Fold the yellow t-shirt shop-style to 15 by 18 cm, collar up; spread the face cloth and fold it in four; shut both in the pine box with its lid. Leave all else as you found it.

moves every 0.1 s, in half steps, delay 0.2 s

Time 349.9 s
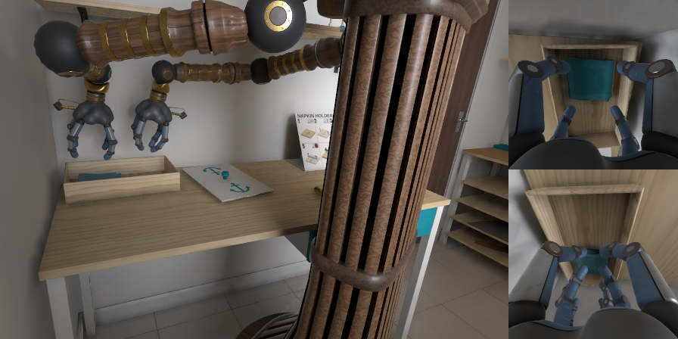C519 R403583546474597502468494405041t500470679i530500679m500530679r471500679e511510599 L357587530482598501406483530121t500570679i570500679m500430679r430500679e400501430

R546498499500502496500e518500515 L511516500500500489500
R546498499e518498515 L508516501499500491500e503510519
R545500500500502496500 L508516501501500492500e503510519
R546500499 L506516500502500490500e505516521
R546498497500500496500 L506518500502500490500e505516519
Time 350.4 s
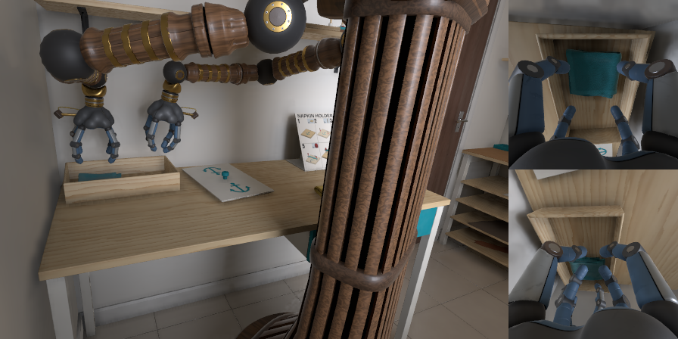C519 R415583546477597502467495406041t500470679i530500679m500530679r471500679e517510604 L360592531492600502405492530121t500570679i570500679m500430679r430500679e401504432

R546498499500502496500 L504520501
R544500498500504496500 L502520501
R545502496500502494500 L503524499500500500500
R545502494498502493500 L503526499
R545504494498502493500 L503530499
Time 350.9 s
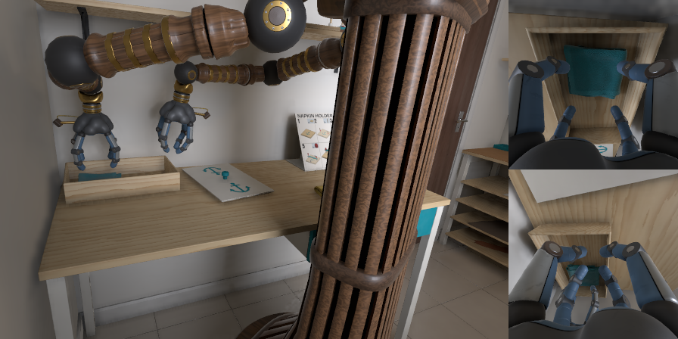C519 R427583545481598503465496407041t500470679i530500679m500530679r471500679e523511608 L360598531499600503405498530121t500570679i570500679m500430679r430500679e402507434

R545504494500502496500 L503532499
R542504493500504496500 L502530501
R539504494500502496500 L504528501
R532502495500502496500 L504524500
R527502496500502496500e503498503 L504520500
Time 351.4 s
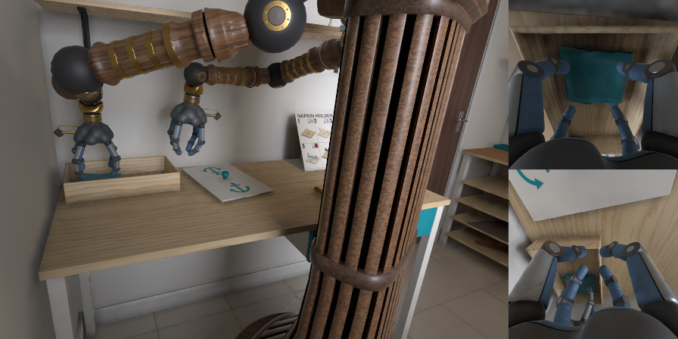C519 R439585544485599503462497408041t500470679i530500679m500530679r471500679e528513611 L360607531499600503405498530121t500570679i570500679m500430679r430500679e403513436

R523502496 L503516499
R518502498501500498500 L503512499
R513500499 L502508501e502500516
R510498497 L502504501
hold
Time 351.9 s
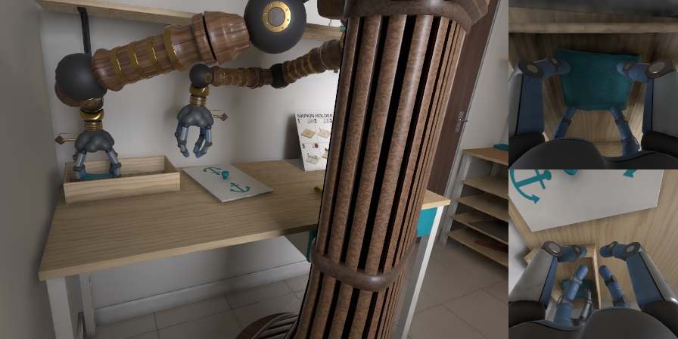C519 R446586543488599503461498408041t500470679i530500679m500530679r471500679e530514612 L360613531499600503405498530121t500570679i570500679m500430679r430500679e404516436

hold
hold
hold
L504500500499500502500
hold
L502500501497500501500
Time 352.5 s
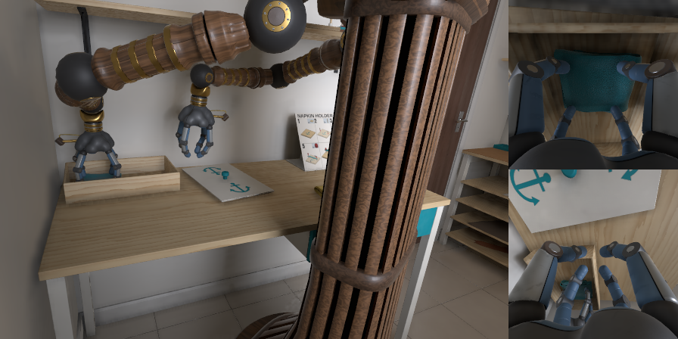C519 R447586542489599503461498408041t500470679i530500679m500530679r471500679e530514612 L360614531499600503405498530121t500570679i570500679m500430679r430500679e404515437

L502500501497500503500
L504502501496500505500
hold
L502498501
L499496504
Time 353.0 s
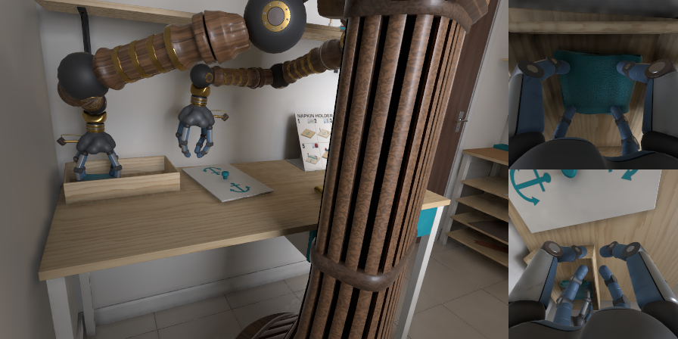C519 R447586542489599503461498408041t500470679i530500679m500530679r471500679e530514612 L360615531496600500405496530121t500570679i570500679m500430679r430500679e404515438

L500496506
L498498510
L497498512
L497498512
L497498514
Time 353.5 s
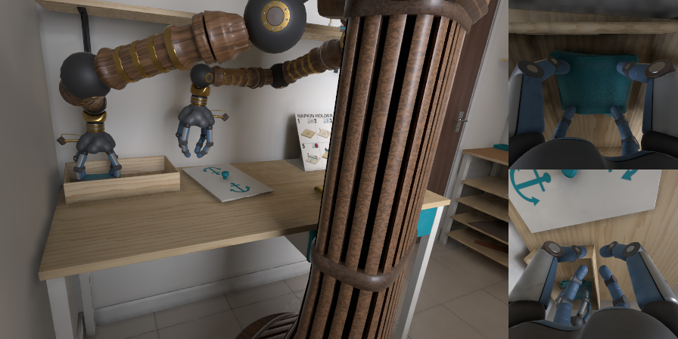C519 R447586542489599503461498408041t500470679i530500679m500530679r471500679e530514612 L359615533496600500405496530121t500570679i570500679m500430679r430500679e405515441

L495498513
L497496512
L500496506
L500498504
hold
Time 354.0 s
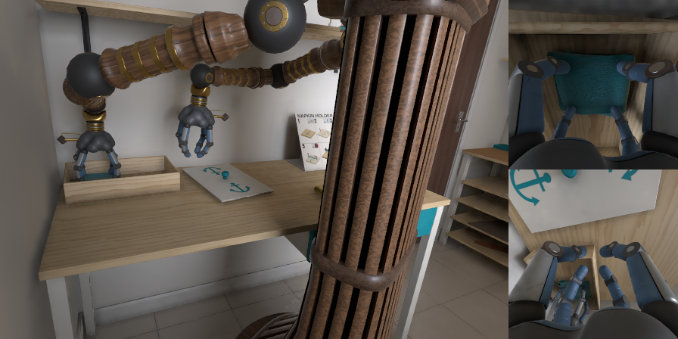C519 R447586542489599503461498408041t500470679i530500679m500530679r471500679e530514612 L358615536496600500405496530121t500570679i570500679m500430679r430500679e406515445

hold
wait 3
L503494499
L503490499
L502486501
L504482501
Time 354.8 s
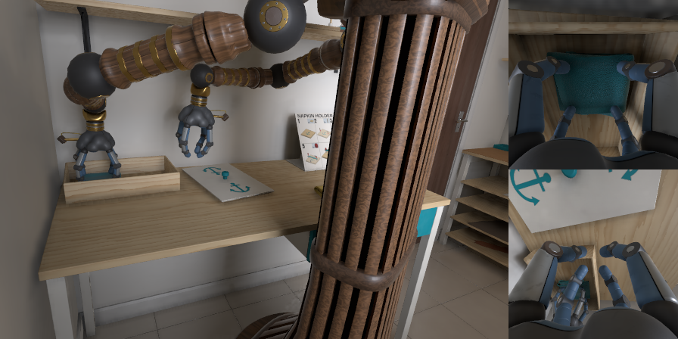C519 R447586542489599503461498408041t500470679i530500679m500530679r471500679e530514612 L357614537496600500405496530121t500570679i570500679m500430679r430500679e406515446

L504482500497500501500
L505482498495500502500
L510484497492500503500
L513488494490500505500
L518490492490500505500
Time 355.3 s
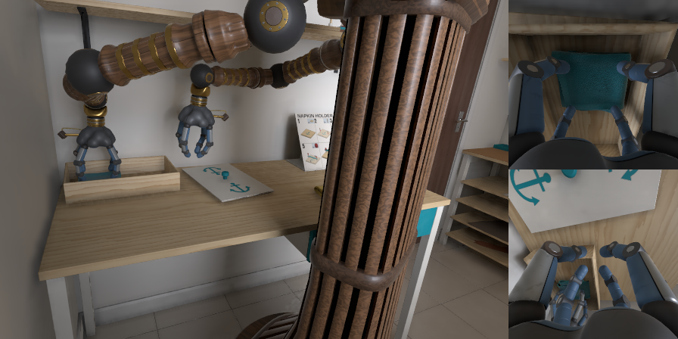C519 R447586542489599503461498408041t500470679i530500679m500530679r471500679e530514612 L358610536495600498405496530121t500570679i570500679m500430679r430500679e405513446

L521490489490500505500
L521492489490500505500e500486515
L523492490490500505500e501488520
L523492492490500505500
L522496494490500505500
